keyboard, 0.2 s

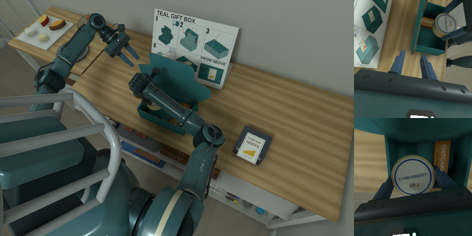R -157 780 540, 9 94 32, 96 0 -27, 88. L -250 709 708, 58 76 -30, -47 1 -88, 36. Base. Camera 1778, -7 87 49, 100 8 0

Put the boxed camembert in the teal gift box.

R> d8 f19 w19 x11
